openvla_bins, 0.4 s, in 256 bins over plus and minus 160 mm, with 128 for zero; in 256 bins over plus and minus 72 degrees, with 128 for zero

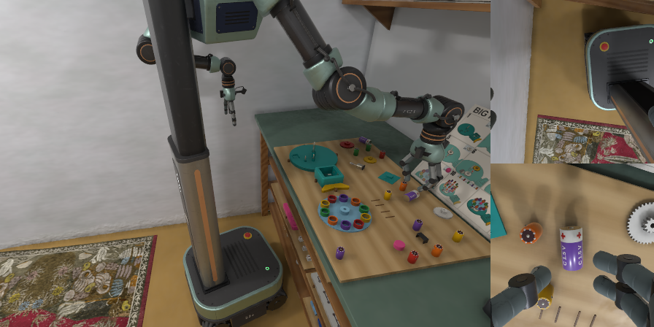R 537 57 835, 4 84 54, 46 46 -76, 35, tips 0 -27 145, 12 26 147, -12 26 147. L -69 -226 1280, 5 84 54, 25 52 -82, 126, tips 0 75 145, 12 -74 147, -12 -74 147. Base. Camera 608, -4 -84 -54

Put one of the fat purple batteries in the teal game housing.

132 151 144 128 128 128 72 128 128 128 128 128 128 128 128 128 128 128 128 128 128 128 255 128 128 128 128 128 128 128 128 128 128 128 128
